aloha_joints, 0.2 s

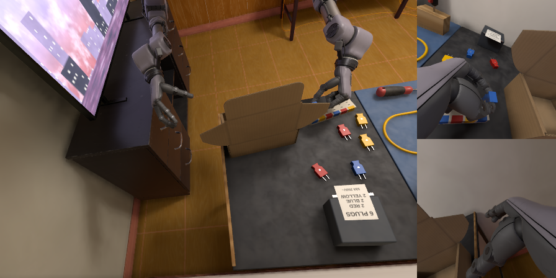R joints -28 17 128 31 -34 50, 406 -228 185, 40 75 -53, 89 -46 3, 96, tips 15 -12 123, 26 105 124, 5 106 125, -16 106 122, -40 102 103. L joints -20 16 112 48 -43 35, 402 217 78, 17 -80 -57, -93 -32 19, 5, tips 15 -32 124, 22 -61 125, 5 -45 63, -12 -43 56, -28 -40 51. Torso joints 555. Base. Camera 870 -55 700, -53 -15 -83, 5 98 -20
[-0.356, 0.284, 1.951, 0.842, -0.755, 0.609, 0.06, 0.015, -0.032, 0.124, 0.022, -0.061, 0.125, 0.005, -0.045, 0.063, -0.012, -0.043, 0.056, -0.028, -0.040, 0.051, -0.488, 0.292, 2.235, 0.549, -0.596, 0.876, 1.00, 0.015, -0.012, 0.123, 0.026, 0.105, 0.124, 0.005, 0.106, 0.125, -0.016, 0.106, 0.122, -0.040, 0.102, 0.103, 0.555, 0.000, 0.000, 0.000]

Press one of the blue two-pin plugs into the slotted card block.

[-0.355, 0.280, 1.933, 0.853, -0.745, 0.588, 0.00, 0.018, -0.045, 0.120, 0.021, -0.048, 0.120, 0.005, -0.045, 0.063, -0.012, -0.042, 0.056, -0.027, -0.040, 0.051, -0.488, 0.292, 2.235, 0.549, -0.596, 0.876, 1.00, 0.015, -0.012, 0.123, 0.026, 0.105, 0.124, 0.005, 0.106, 0.125, -0.016, 0.106, 0.122, -0.040, 0.102, 0.103, 0.555, 0.000, 0.000, 0.000]
